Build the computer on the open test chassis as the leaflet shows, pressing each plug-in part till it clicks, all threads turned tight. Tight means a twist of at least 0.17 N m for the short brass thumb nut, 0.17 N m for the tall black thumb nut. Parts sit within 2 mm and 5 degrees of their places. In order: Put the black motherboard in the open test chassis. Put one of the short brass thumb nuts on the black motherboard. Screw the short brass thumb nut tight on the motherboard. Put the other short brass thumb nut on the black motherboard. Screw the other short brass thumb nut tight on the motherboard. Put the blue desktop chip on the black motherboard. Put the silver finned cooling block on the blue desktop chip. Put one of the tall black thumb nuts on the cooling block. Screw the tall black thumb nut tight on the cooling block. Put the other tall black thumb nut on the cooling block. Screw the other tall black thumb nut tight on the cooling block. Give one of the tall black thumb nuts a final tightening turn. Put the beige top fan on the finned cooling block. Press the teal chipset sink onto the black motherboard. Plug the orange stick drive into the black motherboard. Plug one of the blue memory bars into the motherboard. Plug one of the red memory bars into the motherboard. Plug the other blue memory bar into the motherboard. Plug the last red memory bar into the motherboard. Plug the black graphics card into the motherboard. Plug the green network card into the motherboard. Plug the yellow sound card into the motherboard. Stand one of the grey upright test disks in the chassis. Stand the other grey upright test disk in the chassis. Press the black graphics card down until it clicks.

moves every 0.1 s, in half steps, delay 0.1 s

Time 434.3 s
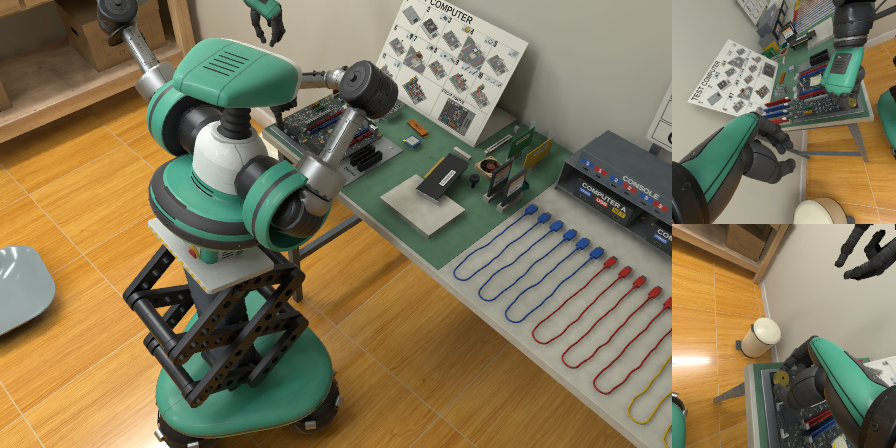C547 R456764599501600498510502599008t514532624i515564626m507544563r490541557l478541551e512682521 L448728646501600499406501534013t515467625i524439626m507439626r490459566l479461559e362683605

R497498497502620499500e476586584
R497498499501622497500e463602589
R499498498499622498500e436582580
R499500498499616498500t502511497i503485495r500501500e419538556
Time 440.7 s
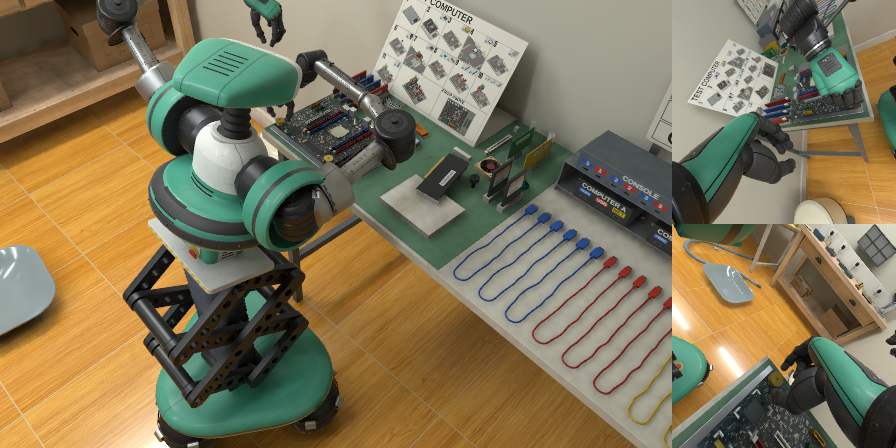C547 R457760599502600499405502532019t515523624i515571625m507544572r490540564l479539557e527719526 L448728646501600499406501534013t515467625i524439626m507439626r490459566l479461559e362683605

R496500500498398501500m500500502l500500502e435506559
R494500500500400500500r500500501e423492561
R494498500500422500500
R497500499499452498500m500500501e455494528
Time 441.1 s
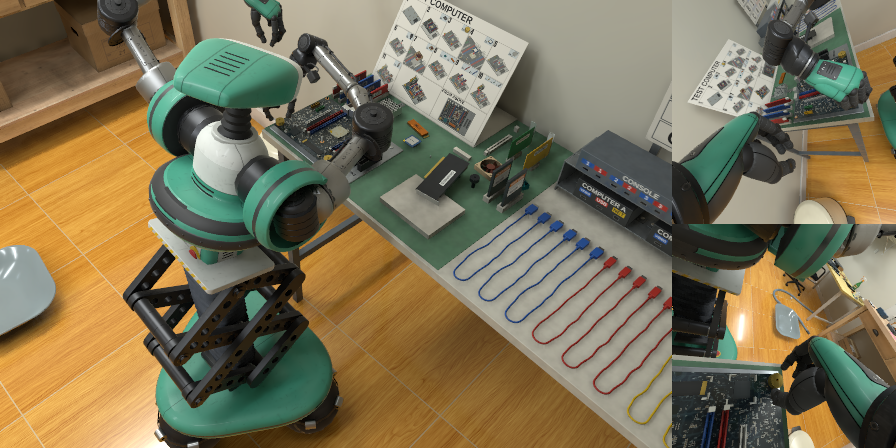C547 R456760599500600499406500466020t515523624i515571625m507544573r490540566l478539559e513720538 L448728646501600499406501534013t515467625i524439626m507439626r490459566l479461559e363684605

R502500499499478498500
hold
hold
hold
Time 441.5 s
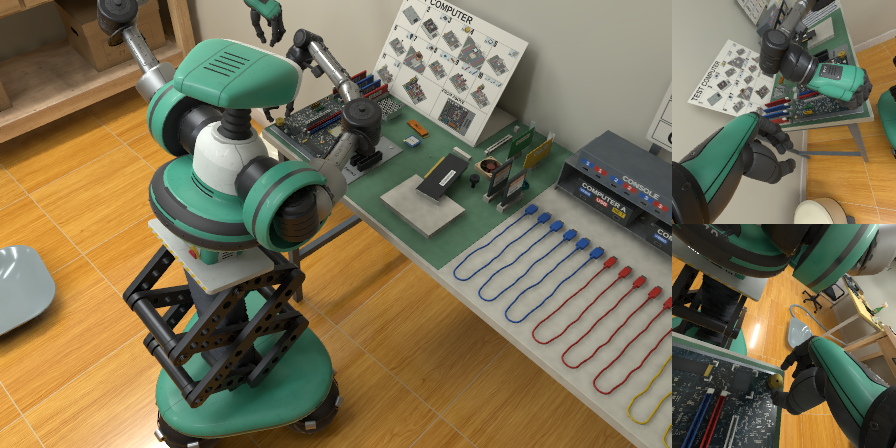C547 R456760599501600498410500457019t515523624i515571625m507544574r490540566l478539559e510719539 L448728646501600499406501534013t515467625i524439626m507439626r490459566l479461559e363684605

R500506500502500499500
R502512499502498499500
R504514499
R502514499
R500510500
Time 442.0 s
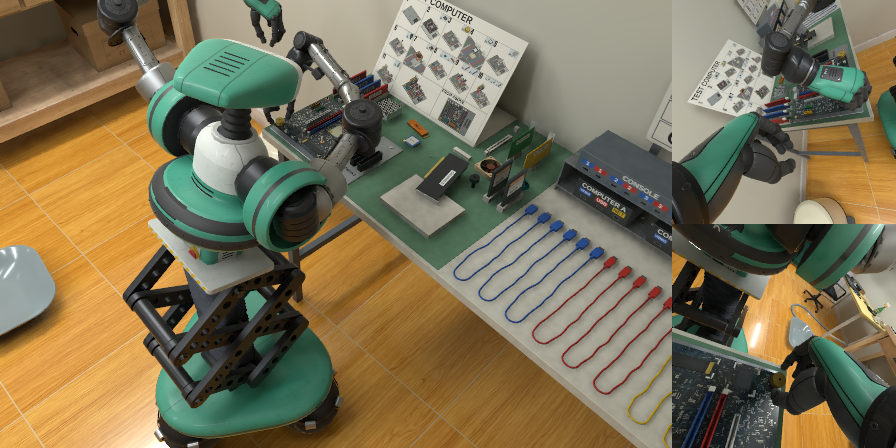C547 R456762599501600499410501457019t515523624i515571625m507544574r490540566l478539559e511720539 L448728646501600499406501534013t515467625i524439626m507439626r490459566l479461559e362684605

R500506500
R500502500
Rt500504500i500495500
R500500500
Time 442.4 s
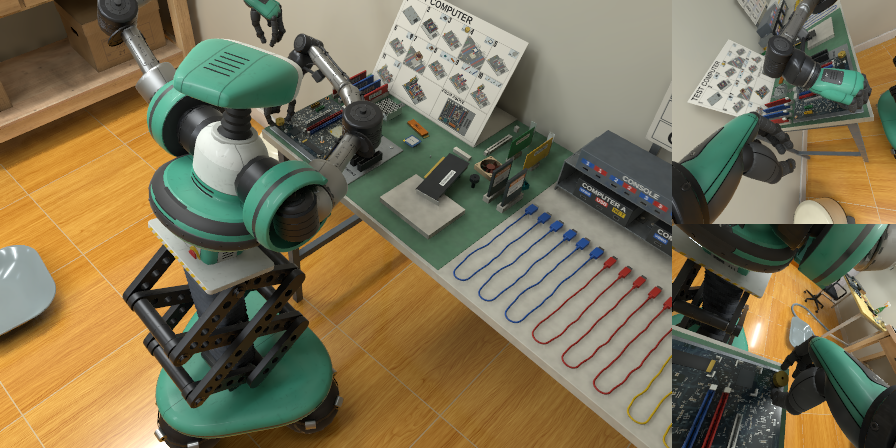C547 R456763599501600499410501457018t515524624i515570625m507544574r490540566l478539559e511721539 L448728646501600499406501534013t515467625i524439626m507439626r490459566l479461559e362684605

Rt500504500i500495500
Rt500503500i500495500
Rt500503501i500499500
Rt500503500
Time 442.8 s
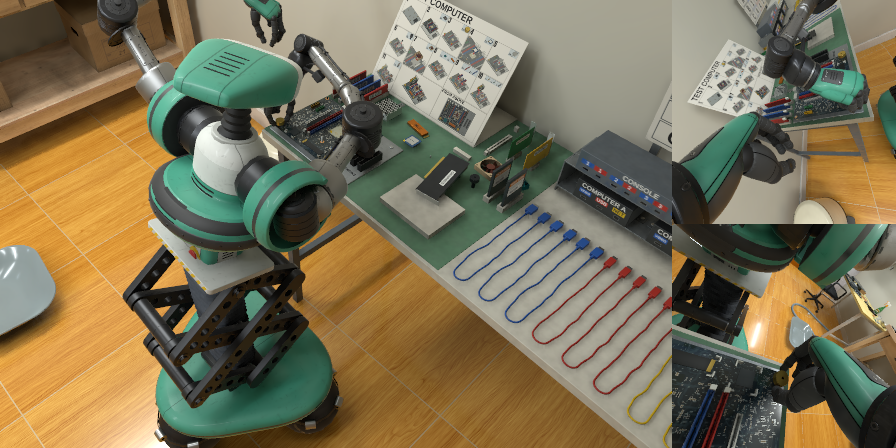C547 R456763599501600499410501457012t515528624i515566626m507544574r490540566l478539559e511721539 L448728646501600499406501534013t515467625i524439626m507439626r490459566l479461559e362684605

Rt500504500
Rt500505498i500493498
Rt501514496i502483495m500500497r500501498l501500498
Rt502516495i503480494r500500497
Rt501516495m500500497l501501497
Rt501518494i503480493m500500497r500500497
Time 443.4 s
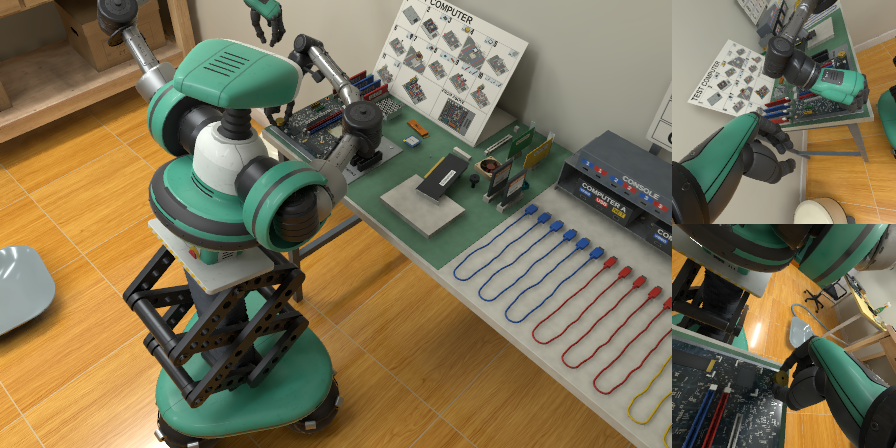C547 R456763599501600499410501457008t516531624i516564625m507544571r490540563l479540556e511721539 L448728646501600499406501534013t515467625i524439626m507439626r490459566l479461559e362684605

Rt501521493i503478492m500500497r500500497l500500498
Rt502524491i504475490m500500497r500500497l500500498
Rt502527489i505472488m500500497r500500497l500500498 L500500500
R501498502500506500500t503529488i506471487m500500497l500501498
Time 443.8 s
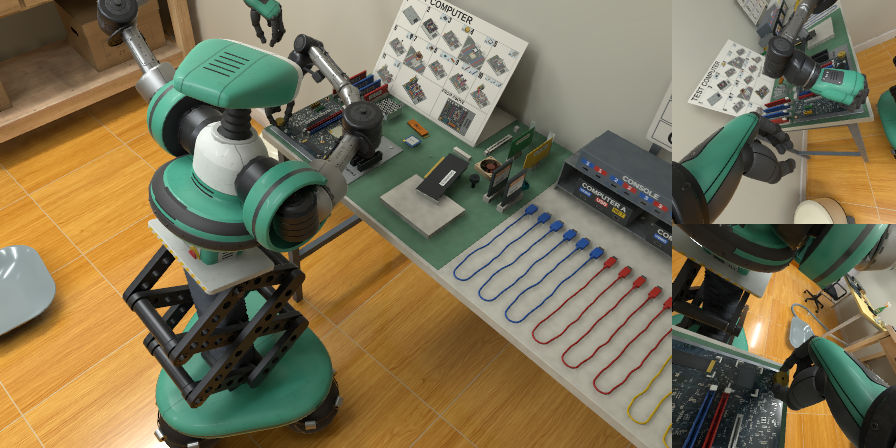C547 R456763599501600499410501457008t516532624i515564625m507544567r490540560l479540554e511721539 L448728646501600499406501534013t515467625i524439626m507439626r490459566l479461559e362684605

R501498502500514500500m500500497r500501497l500501498
R500498500502528499500m500500497l500501498
R501498502502544499500e539488473
R501498502500556500500m500501498r500501499l500501499
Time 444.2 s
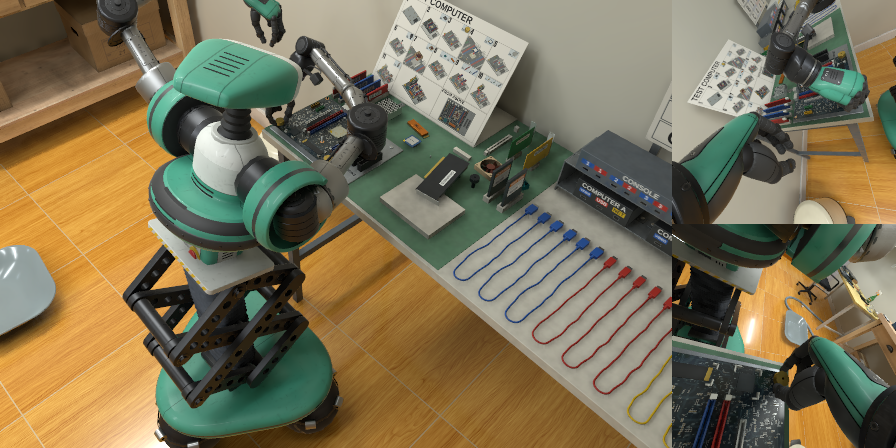C547 R456763599502600499402502479007t514532624i515563625m507544564r490541557l478541552e516720536 L448728646501600499406501534013t515467625i524439626m507439626r490459566l479461559e362684605

R501498502500560500500
R501498502502560499500
R503496501502560499500r499501499e537472462
R503496501502560499500
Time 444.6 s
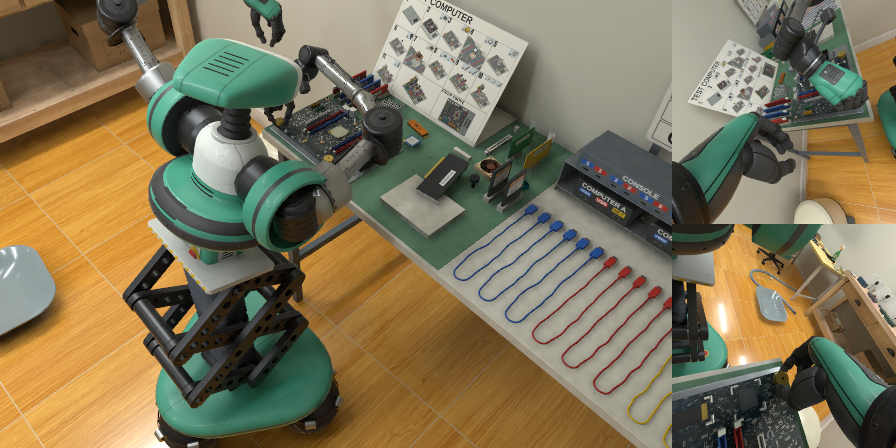C547 R456764599502600499401502515007t509532623i515563625m507545563r490542557l478542551e524717529 L448728646501600499406501534013t515467625i524439626m507439626r490459566l479461559e362684605

R503496503503562501500t510528488i505472488
R503496503503554501500t513528488e517462472
R503496503501538502500
R503496503500526500500
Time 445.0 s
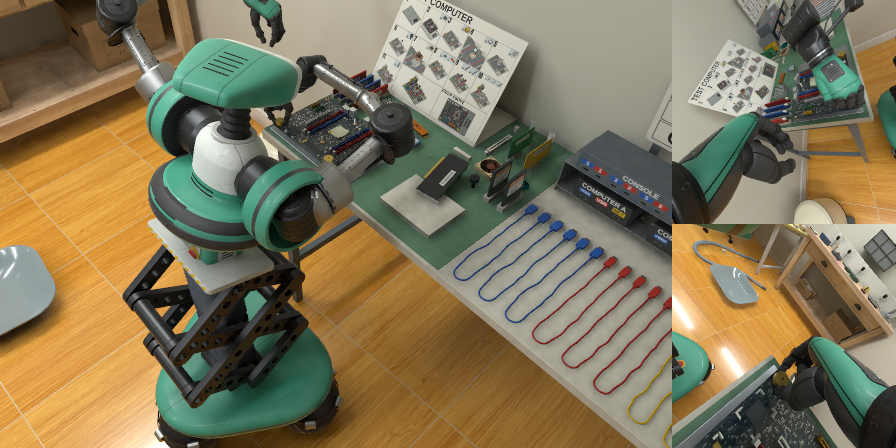C547 R456764599501600498413502549006t507533623i519562625m507545563r490542556l478542551e528710523 L448728646501600499406501534013t515467625i524439626m507439626r490459566l479461559e362684605

R503496501502522499500t516528489
R503496501502522499500
R503496501500522500500t518528488e498472490
R503496501500522500500
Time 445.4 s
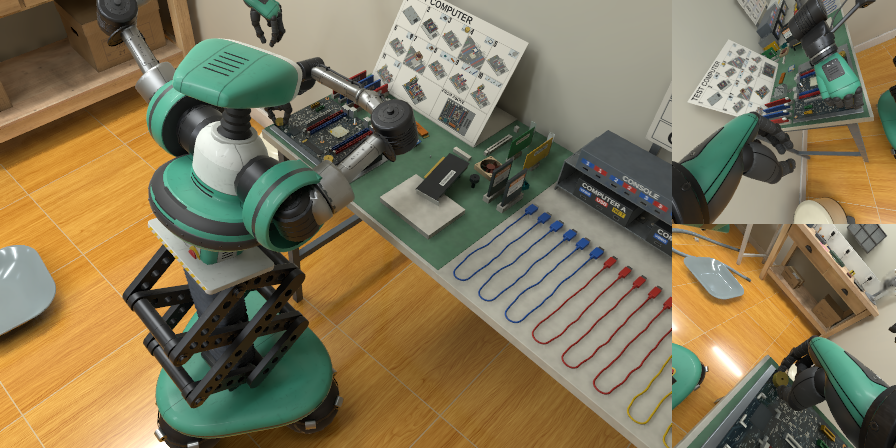C547 R456764599501600498421502561006t507533623i519561625m507545563r490542556l478542551e528706521 L448728646501600499406501534013t515467625i524439626m507439626r490459566l479461559e362684605

R503496501502522499500
R503496501502522499500t519529487
R500500500500496500500
Rt521529487
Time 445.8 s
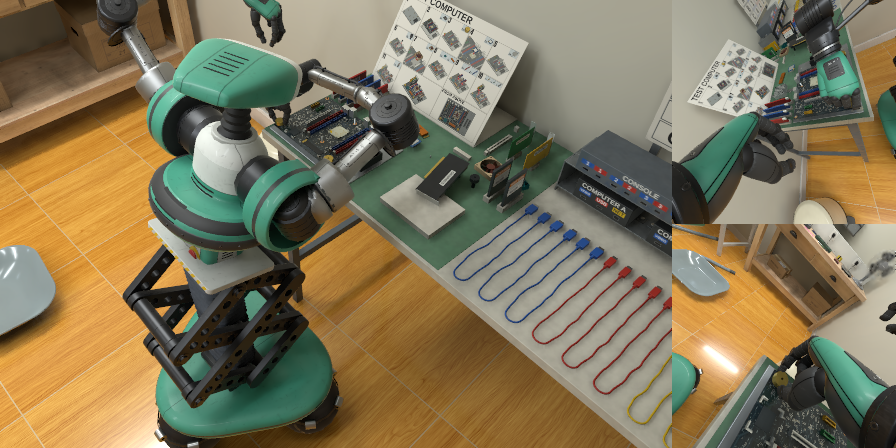C547 R456764599501600499423501564006t509532623i519561625m507545563r490542556l478542551e528704520 L448728646501600499406501534013t515467625i524439626m507439626r490459566l479461559e362684605

hold
R499498498
hold
Rt514523491i501478491
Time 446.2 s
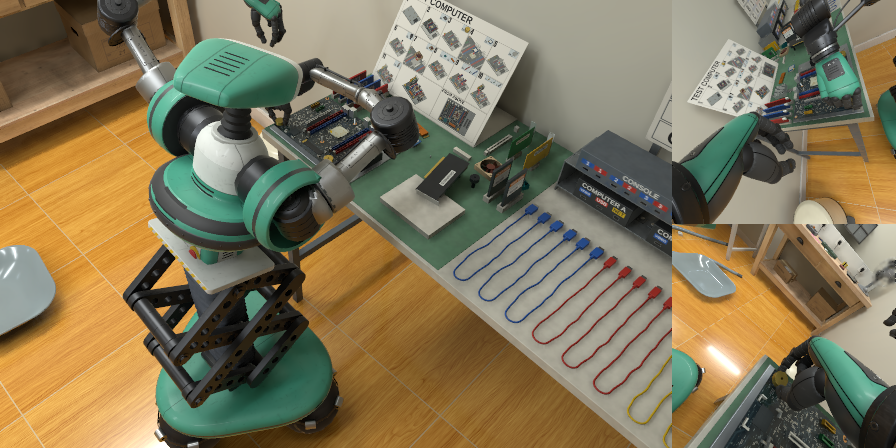C547 R456764599501600499423502563007t510532623i520562625m507545563r490542556l478542551e528705521 L448728646501600499406501534013t515467625i524439626m507439626r490459566l479461559e363684605

Rt506508498i500493498
Rt500499500i499500500
Rt500498500i499501500
Rt501498500i499502500
Rt501498500i500502500
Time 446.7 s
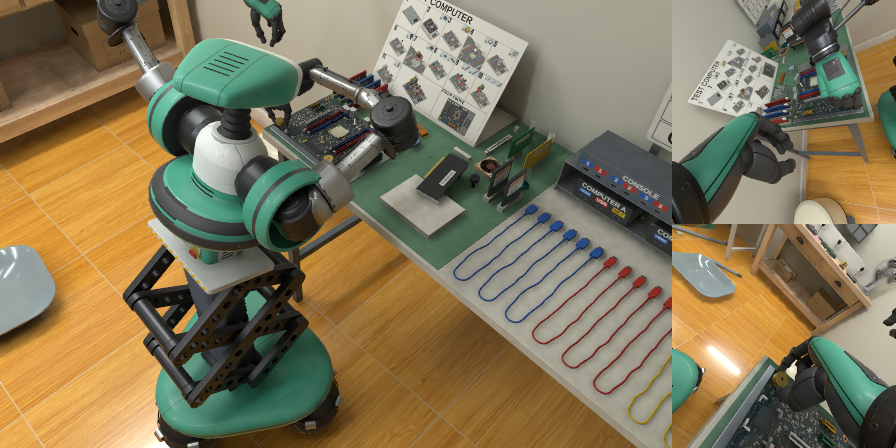C547 R456764599501600499423502564010t509529623i520564625m507545563r490542556l478542551e528705521 L448728646501600499406501534013t515467625i524439626m507439626r490459566l479461559e362684605

Rt502494500i499506500m500499502r500499501l500499501
Rt504492500i498509500m500499506r501497503
Rt504495501i497507500m499498507r500498506l500498503
Rt504498501i497502500m499499507l501498506
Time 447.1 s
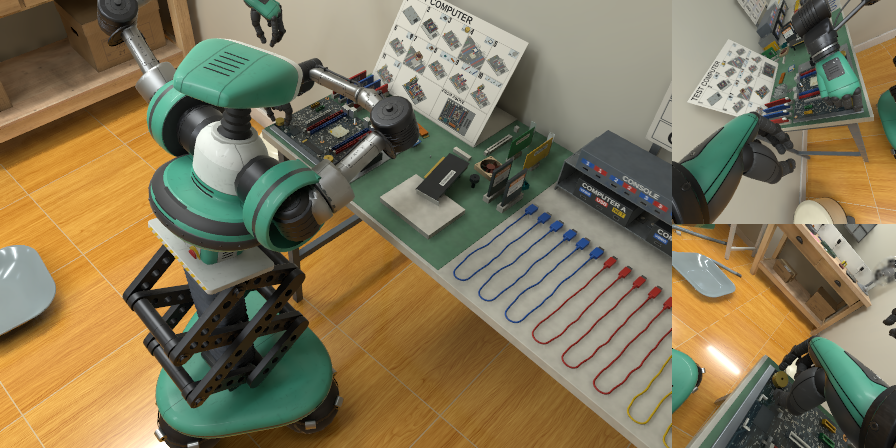C547 R456764599501600499423502564021t513522624i517572625m506543569r490540560l478540553e528705521 L448728646501600499406501534013t515467625i524439626m507439626r490459566l479461559e362684605

Rm499500506r500500503
R500494500r500500502
R500490500t501501500r500500502l500500502
R500486500r500500502
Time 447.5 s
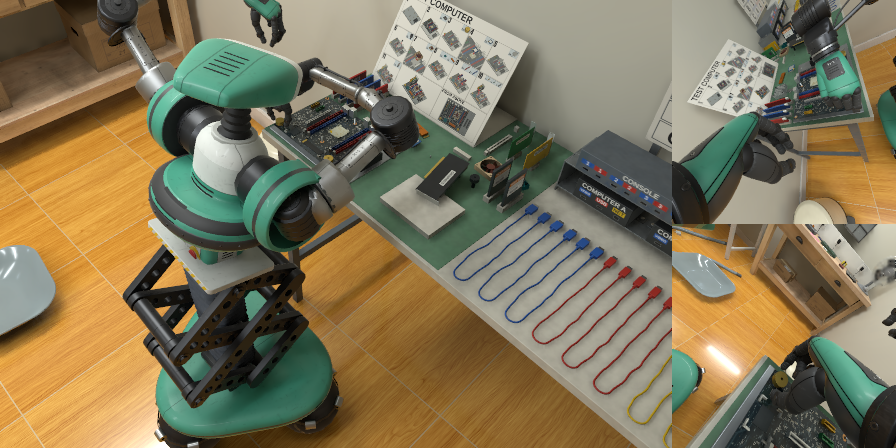C547 R456763599501600499423502564020t515522624i516572625m506543573r490540563l478539558e528704521 L448728646501600499406501534013t515467625i524439626m507439626r490459566l479461559e362684605

R499484498r500500502
R499480498r500500502l501500501
R500476500
R508466499e499482492
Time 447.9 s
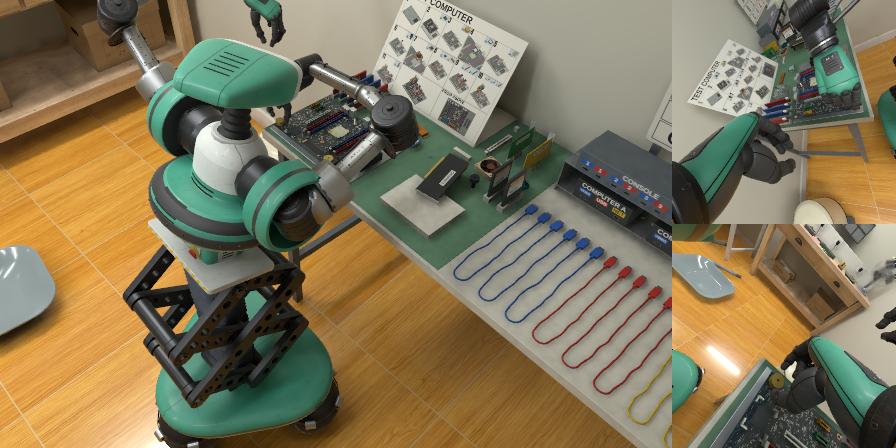C547 R456759599501600499423502564020t515523624i516572625m506543574r490540566l479539559e528703520 L448728646501600499406501534013t515467625i524439626m507439626r490459566l479461559e362684605

R520458497e506482483
R547466489
R571482484
R577492484
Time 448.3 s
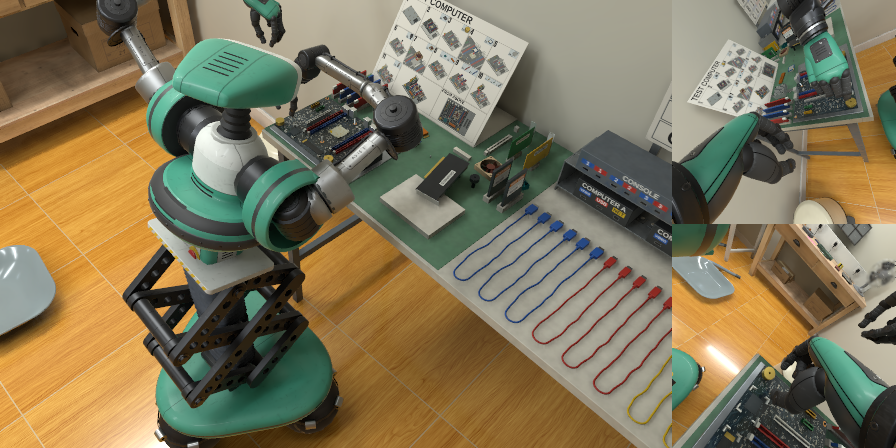C547 R467752597501600499423501564020t515523624i516572625m506543574r490540566l479539560e532702515 L448728646501600499406501534013t515467625i524439626m507439626r490459566l479461559e362684605

R565496486500502500500
R543496490
R526496495
R512498498
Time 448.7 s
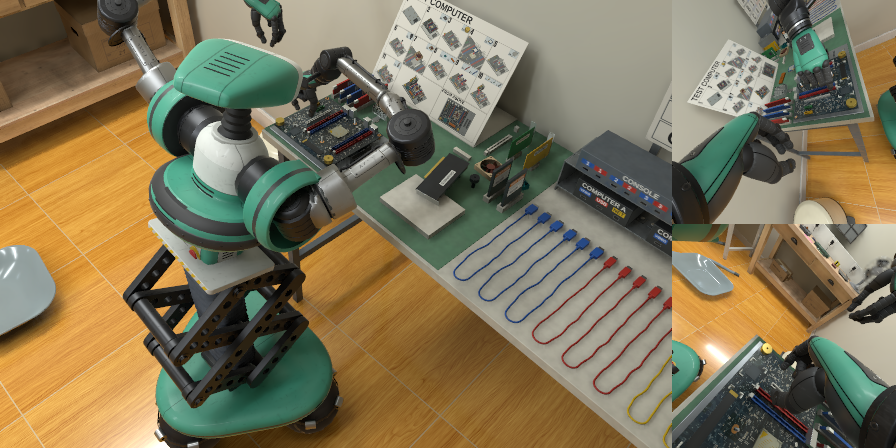C547 R475752595501600499424501565020t515523624i516572625m506543574r490540566l479539560e536705509 L448728646501600499406501534013t515467625i524439626m507439626r490459566l479461559e362684605

R504500500
hold
hold
hold
Rt500496501i499504501
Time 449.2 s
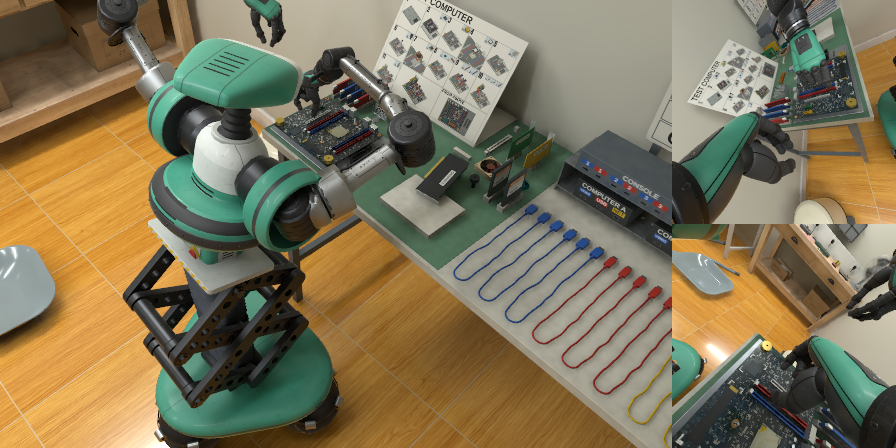C547 R475752595501600499424501565020t515523624i516572625m506543574r490540566l479539560e536705509 L448728646501600499406501534013t515467625i524439626m507439626r490459566l479461559e362684605

Rt500486502i499516502
Rt500474500i499525500
Rt500471498i500525498
Rt500478497i500519497
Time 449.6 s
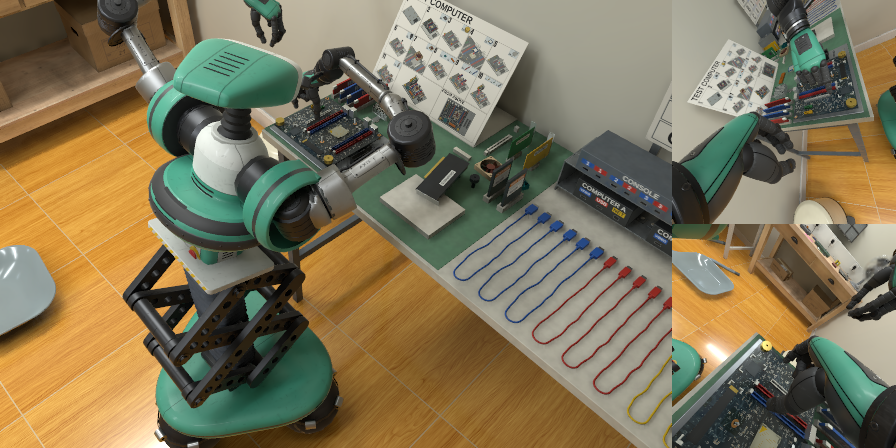C547 R475752595501600499424501565056t515499625i514596626m506543574r490540566l479539560e536705509 L448728646501600499406501534013t515467625i524439626m507439626r490459566l479461559e362684605

hold
hold
hold
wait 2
R499488498t500509501i500495501
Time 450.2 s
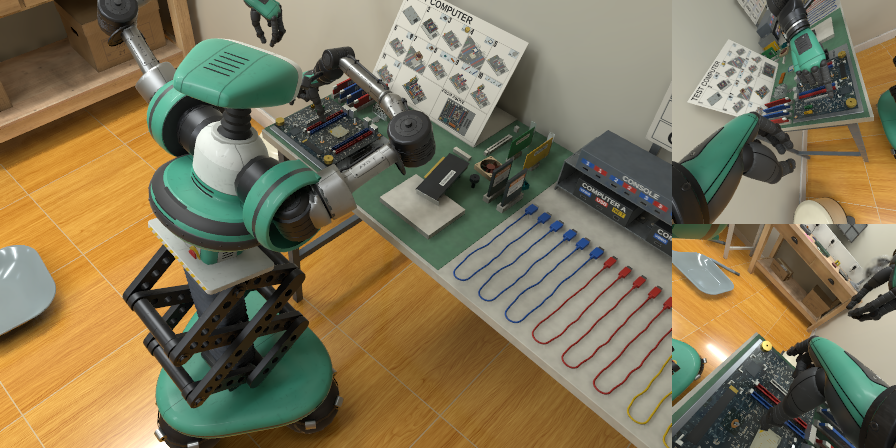C547 R475752595501600499424501565071t515488623i515604624m506543574r490540566l479539560e536705509 L448728646501600499406501534013t515467625i524439626m507439626r490459566l479461559e362684605

R504478499t500515501i500489501e497486497
R516466496500510500500t500515499i500488501
R533466492500524500500t500512494i500492499
R563482485500544500500t500511487i500491491
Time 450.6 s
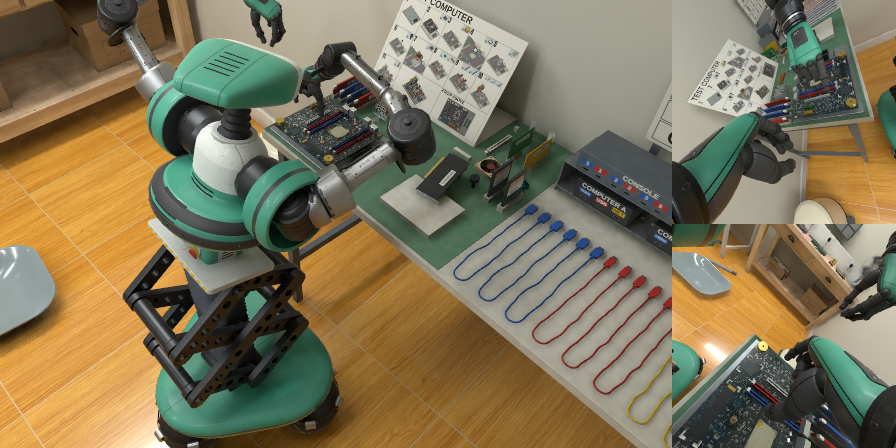C547 R479746595501600499429501570047t515505622i515591626m506543574r490540566l479539560e536701506 L448728646501600499406501534013t515467625i524439626m507439626r490459566l479461559e362684605

R589504481500560500500t501510484i501489484e516472430
R603516478501570502500t500504491i501490484e513468420
R607518479500574500500t500503494i500498492
R607518477500574500500t500502499i500500501
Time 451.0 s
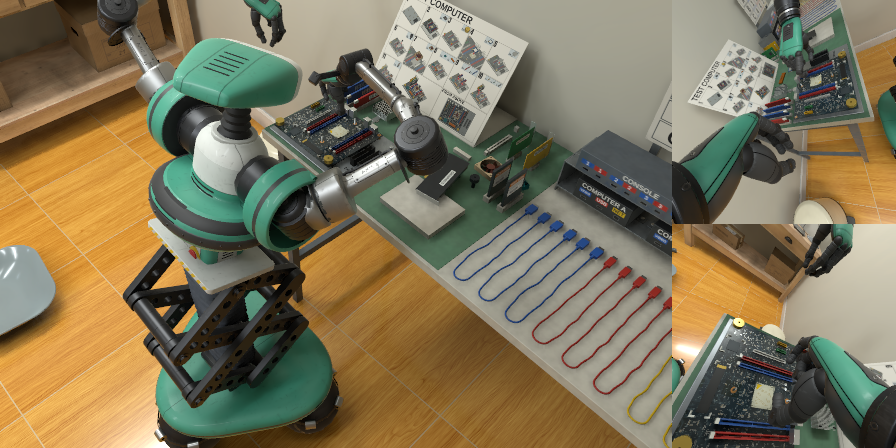C547 R499748591500600499469501595032t516514609i516578609m506543574r490540566l479539560e539696490 L448728646501600499406501534013t515467625i524439626m507439626r490459566l479461559e362683605

R607518479500574500500t501509498i501494501m500500498r500501498l500500498
R607518479500574500500t500502500i500498499m501500500r500501500l500499500e492474456
R607518479499576498500t500505499i501493496m500500499r500500499l500500499
R607516479499576498500t500496500i500503498m500500502r500500501l500500501
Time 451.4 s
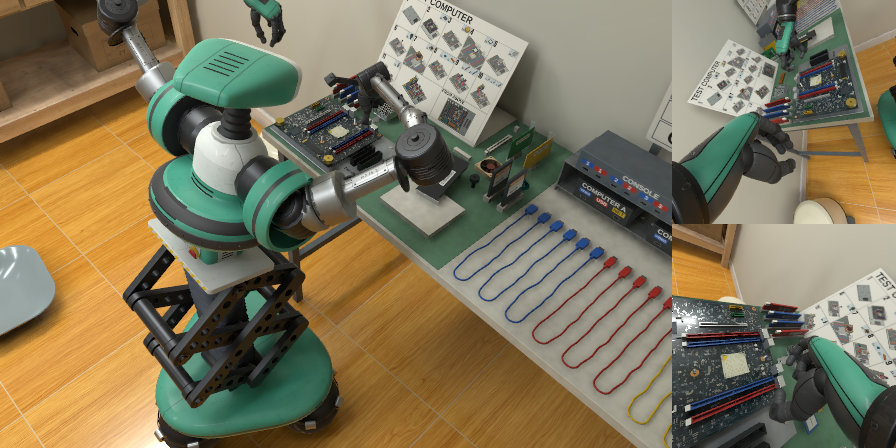C547 R523753585499600499528501596024t516520607i516574608m506543573r490540565l479539559e538691480 L448728646501600499406501534013t515467625i524439626m507439626r490459566l479461559e362684605

R607516479499574498500i500503499
R604518480499572498500t500496500m500500501r500500501e494488500
R595520481499566498500e493488509
R570530487499550498500
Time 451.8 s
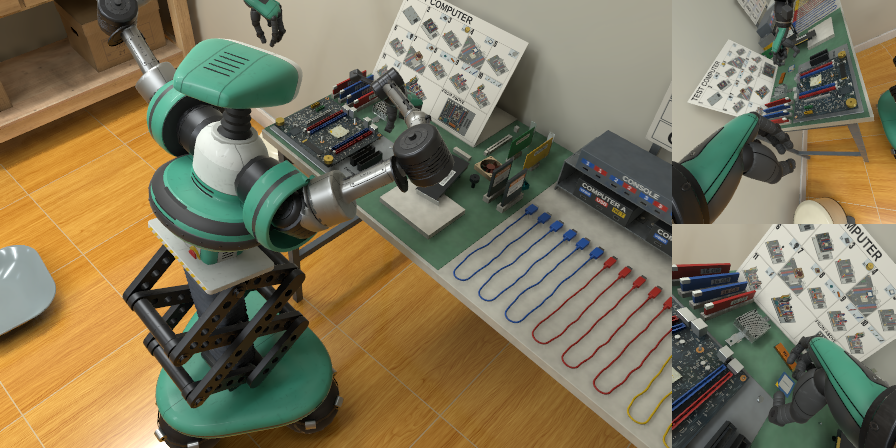C547 R542756582498600500566501575030t516516607i516578608m506543574r490540566l479539559e537689479 L448728646501600499406501534013t515467625i524439626m507439626r490459566l479461559e362683605

R543542490499532498500
R520542497
R506530500499504498500
R500516500
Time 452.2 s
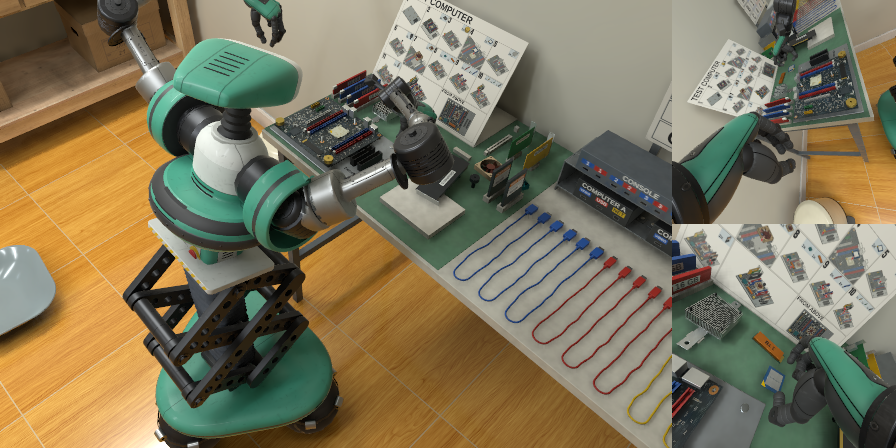C547 R548764580499600500576501565030t516516607i516578608m506543574r490540566l479539560e538691482 L448728646501600499406501534013t515467625i524439626m507439626r490459566l479461559e362684605

hold
hold
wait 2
R500504500
R500512500498500501500
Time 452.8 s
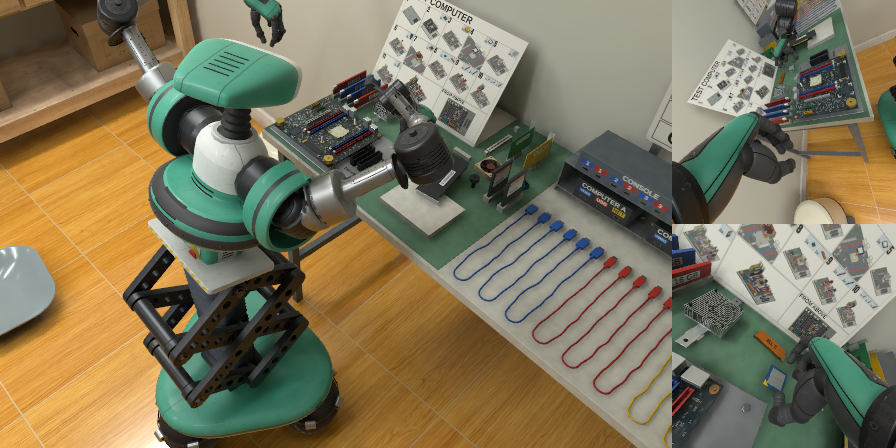C547 R548765580499600500576500565030t516516607i516578608m506543574r490540566l479539560e538692482 L448728646501600499406501534013t515467625i524439626m507439626r490459566l479461559e362684605

R498522501
R499526503
R499522503e500502511
R500516500500502500500
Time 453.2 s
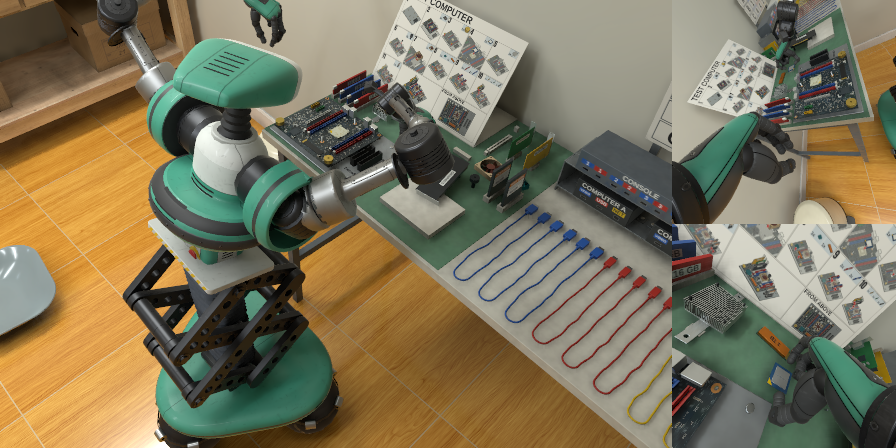C547 R548769581499600499576501565030t516516607i516578608m506543574r490540566l479539560e539693484 L448728646501600499406501534013t515467625i524439626m507439626r490459566l479461559e362684605

hold
hold
hold
Rt500505500i500496500
hold
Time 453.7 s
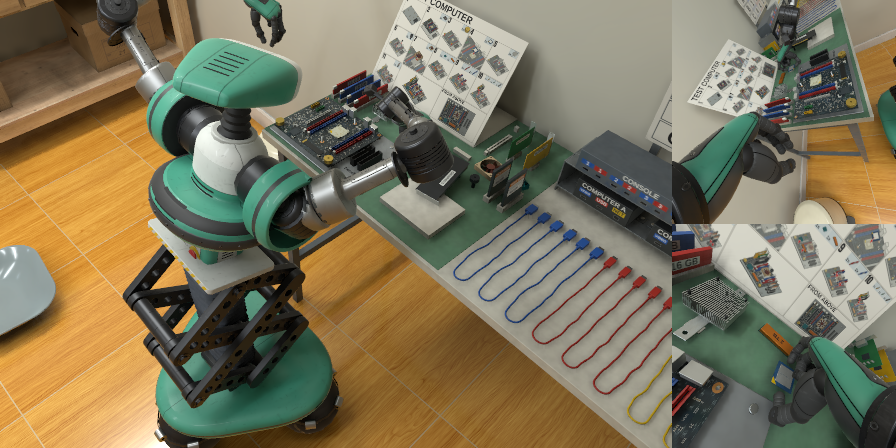C547 R548770581499600499577501564030t516516607i516578608m506543574r490540566l479539560e539693484 L448728646501600499406501534013t515467625i524439626m507439626r490459566l479461559e362683605

Ri501495500
Rt501503500i501495500
Ri501495500
Ri500495500
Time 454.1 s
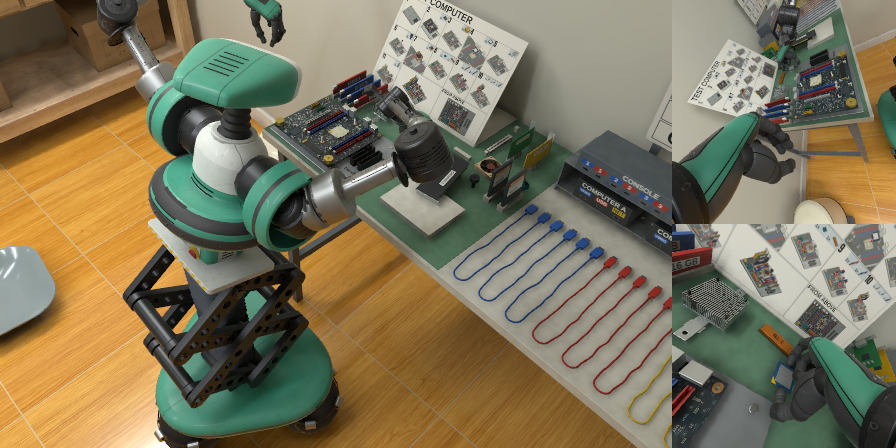C547 R548770581499600499577501564021t517522607i517572608m506543574r490540566l479539560e539693484 L448728646501600499406501534013t515467625i524439626m507439626r490459566l479461559e362683605

Rt500502500i500497500
Rt499499499i500498499
Rt500501499i501496498m500500497r500500497l500500498
Rl501500497
